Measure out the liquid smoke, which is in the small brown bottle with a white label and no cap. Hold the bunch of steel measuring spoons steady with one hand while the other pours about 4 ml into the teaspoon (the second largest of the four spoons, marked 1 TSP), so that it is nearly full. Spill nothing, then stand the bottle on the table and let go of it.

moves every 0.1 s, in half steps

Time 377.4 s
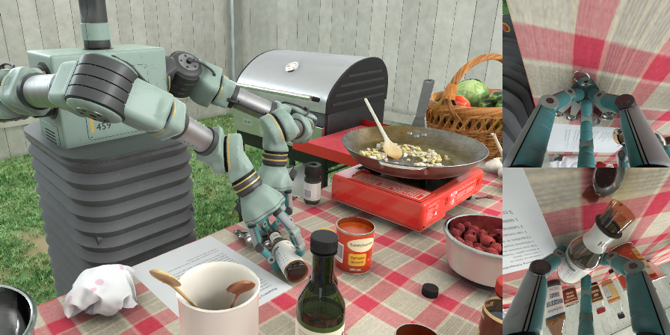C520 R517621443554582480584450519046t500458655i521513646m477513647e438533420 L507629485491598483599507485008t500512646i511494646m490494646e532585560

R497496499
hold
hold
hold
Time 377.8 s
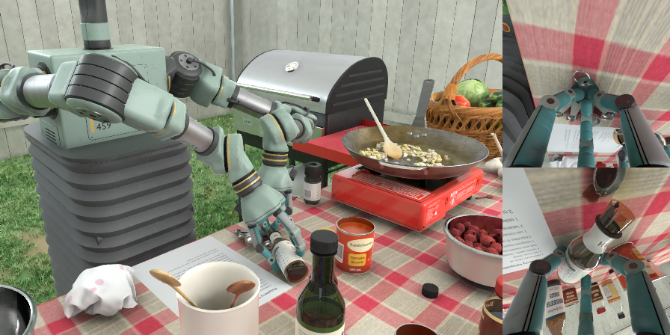C520 R517621443554582480584450519046t500458655i521513646m477513647e438533420 L507629484491598483599507485008t500512646i510494647m490494646e532585560

R496494502503500501500
R495494504505500502500
R495492504 Li500501500
R495494504504500500500
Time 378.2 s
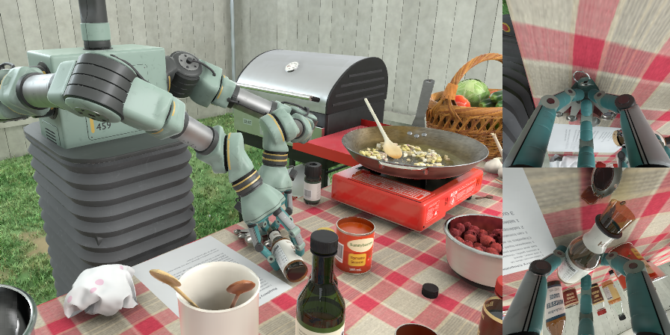C520 R517621443553583482585450517046t500458655i521513646m477513647e438533420 L507629484491598483599507485008t500512646i510494647m490494646e532585560

hold
hold
hold
Lt500501502
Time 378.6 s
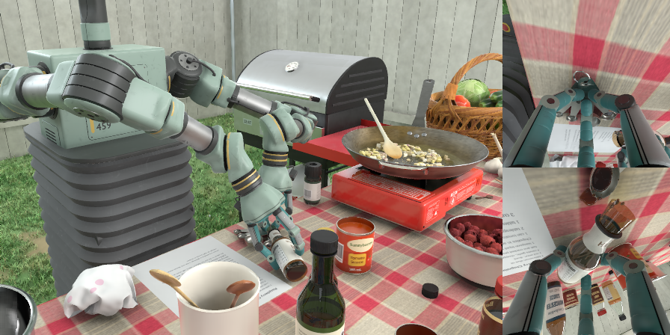C520 R517621444553583483585450517046t500458655i521513646m477513647e437533419 L507629485491598483599507485008t500512646i510494647m490494646e532585560

hold
hold
R497496499
hold
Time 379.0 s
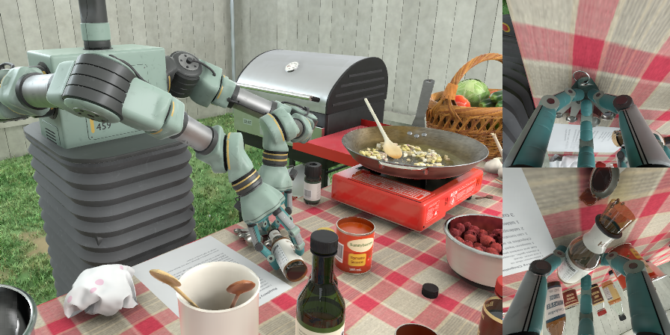C520 R517621443553583483585450517046t500458655i521513646m477513647e437533419 L507628485491598483599506485008t500511647i510494647m490494647e532585560

Lt500502500
Li500501499
hold
R496496500
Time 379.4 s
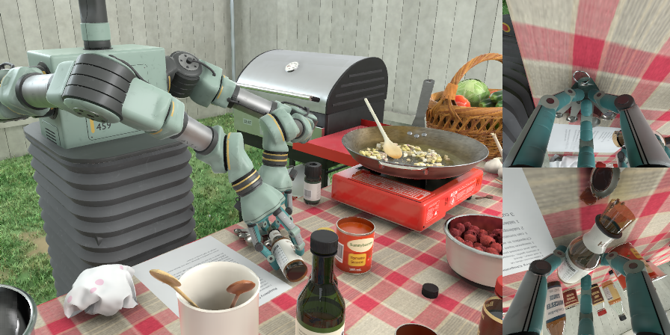C520 R517621443553583483585450517046t500458655i521513646m477513647e437533419 L507629484491598483599507485008t500512647i510494646m490494646e532585560

hold
Li500501500
hold
Lm500499500
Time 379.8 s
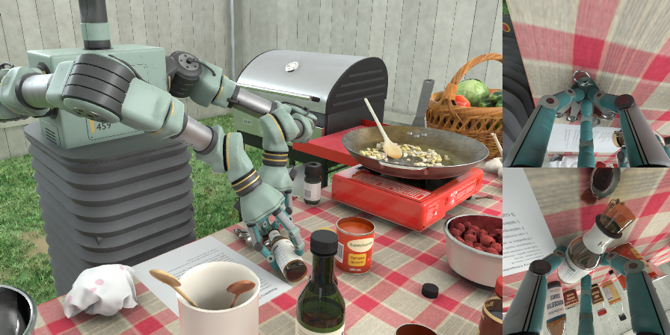C520 R516621443553583483585449517046t500458655i521513646m477513647e437533419 L507629484491598483599507485008t500512647i510494646m490494646e532585560

hold
hold
R499498498496500500500
R500500496493500499500 Lm500500501
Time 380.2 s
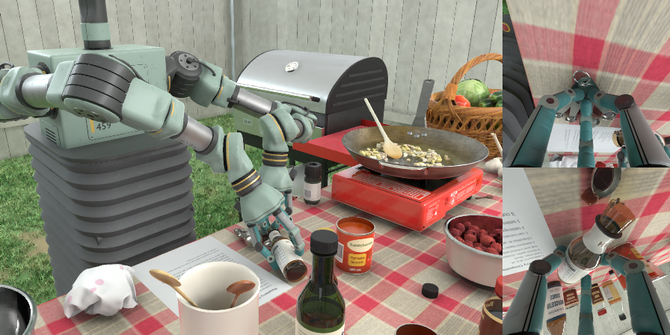C520 R516621443553583482585450517046t500458655i521513646m477513647e437533419 L507629484491598483599507485008t500512647i510494646m490494646e532585560

hold
R497498499496500497500
Li500502500
hold
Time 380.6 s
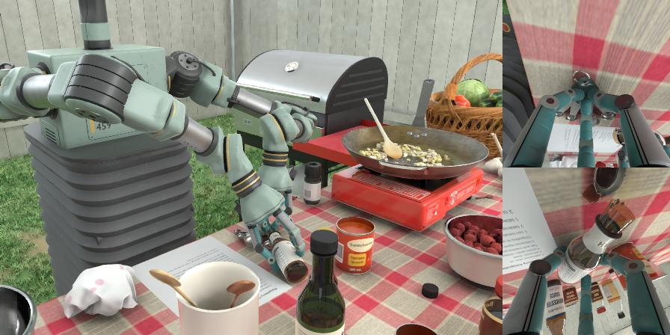C520 R517622443554582480584449518046t500458655i521513646m477513647e438534420 L507629484491598483599507485008t500512647i510494647m490494647e532585560

R497496499
hold
R496494502503500501500
R495494504505500502500 Lm499500500
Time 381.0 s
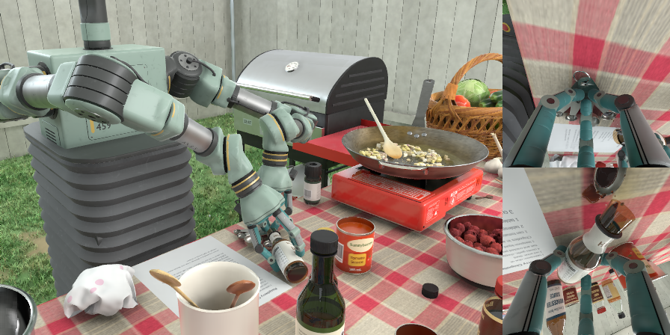C520 R517621443554582481584449518046t500458655i521513646m477513647e438534420 L507629484491598483599507485008t500512647i510494647m490494647e532585560

hold
R495494504
hold
hold
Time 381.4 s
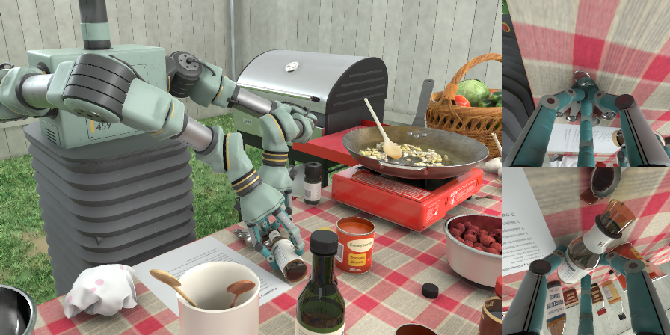C520 R516621443553583482585449517046t500458655i521513646m477513647e437533419 L507629485491598483599507485008t500512647i510494647m490494647e532585560

hold
hold
Li499502500m499499500
hold
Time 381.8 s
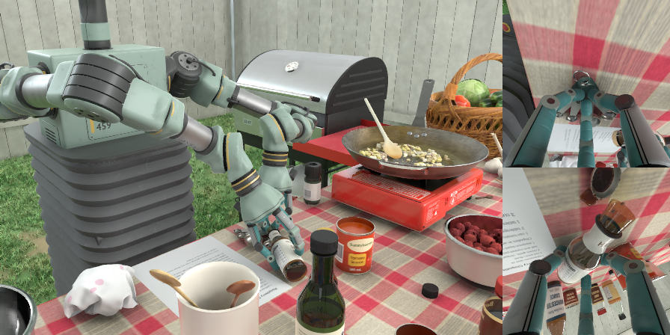C520 R516621443553583482585449517046t500458655i521513646m477513647e437533420 L507629485491598483599507485008t500512647i510494647m490494647e532585560

hold
Lm501500500
Lm501500500
R497496499
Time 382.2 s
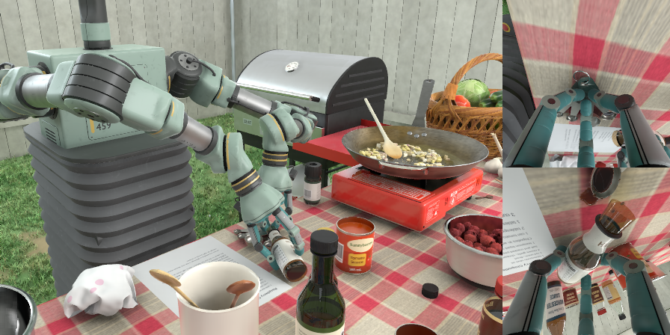C520 R516621443553583482585449517046t500458655i521513646m477513647e437533420 L507629485491598483599507485008t500512647i510494647m490494647e532585560

R498498496497500499500 Lt500501500i500501499
R500500496495500498500
R498500496
hold
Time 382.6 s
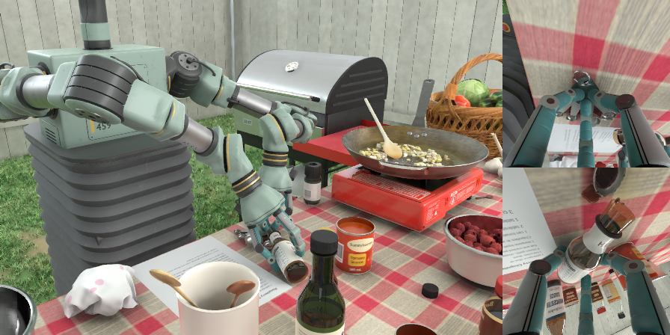C520 R517622443554582480584449518046t500458655i521513646m477513647e438534420 L507629484491598483599507485008t500512646i510494647m490494647e532585560

Lt500500501m500501500
hold
Li500502499
hold
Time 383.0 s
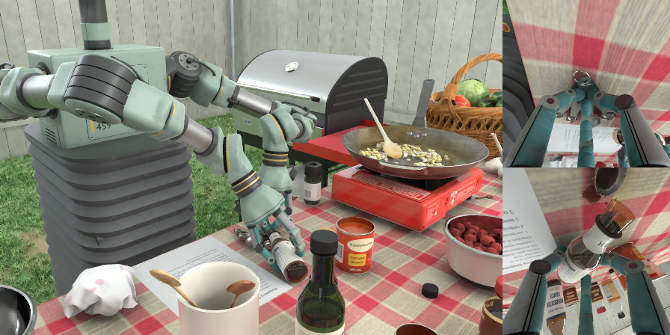C520 R517622443554582480584449518046t500458655i521513646m477513647e438534420 L507629484491598483599507485007t500512647i510494646m490494647e532585560

R496494502503500501500
R495494504505500502500 Lm499500500
R495492504 Li500499501
hold
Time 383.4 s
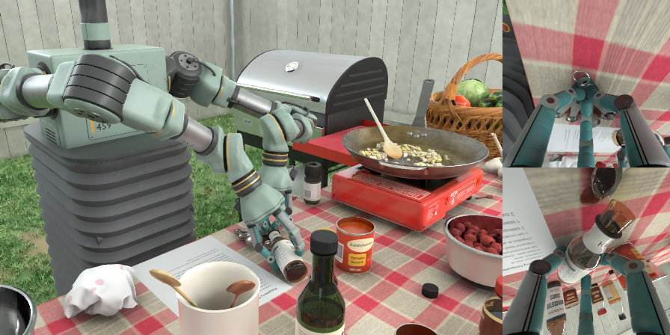C520 R516621443553583482585450517046t500458655i521513646m477513647e437533420 L507629484491598483599507485007t500511647i510495646m490494646e532585560

Lt500501501
hold
Li500498500
hold
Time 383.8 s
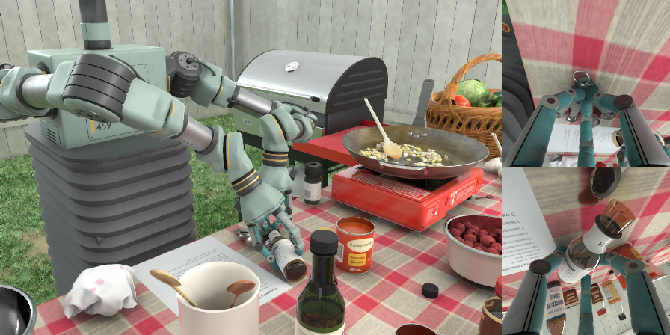C520 R516621443553583482585450517046t500458655i521513646m477513647e437533419 L507629484491598483599506485007t500511647i510494646m490494646e532585560

Lt500502500
hold
Li500501500
Lt500502501
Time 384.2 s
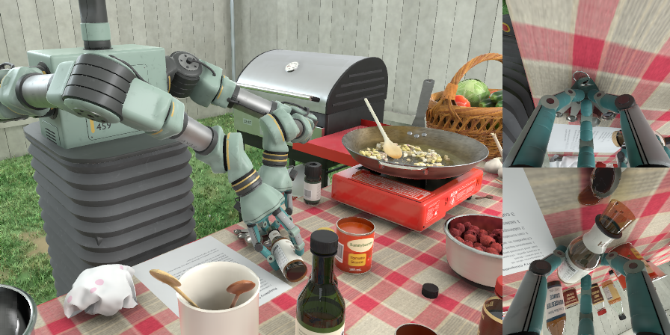C520 R516621443553583482585450517046t500458655i521513646m477513647e437533419 L507629484491598483599507485007t500512646i510494646m490494646e532585560

hold
R497498499 Li501500501
R498498496496500500500
R500500496495500498500
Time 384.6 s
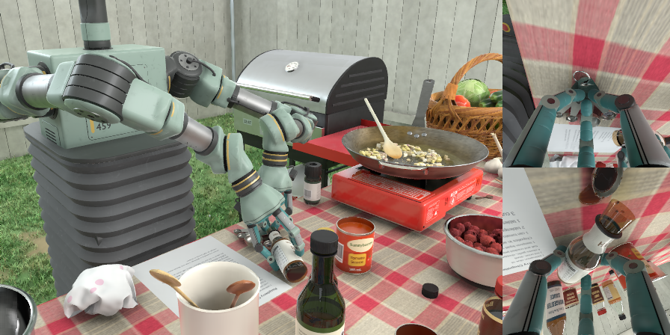C520 R516621443553583481585450518046t500458655i521513646m477513647e437533419 L507629484491598483599507485007t500512646i509495646m490494646e532585560

R499498498495500498500
R497498499
hold
R496496502
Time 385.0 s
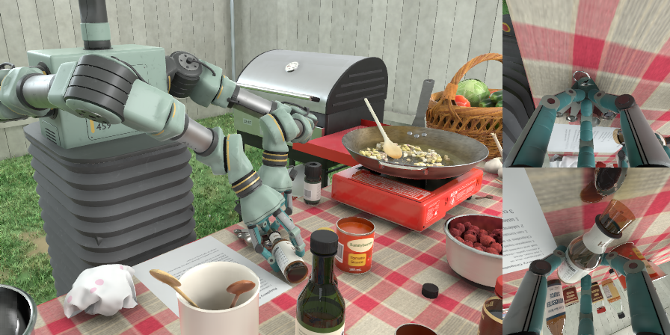C520 R517622443554582480584449519046t500458655i521513646m477513647e438534420 L507629484491598483599507485007t500512646i509495646m490494646e532585560

R495494504503500501500 Lt500501501i502499501
R496492506505500502500
hold
R496494502
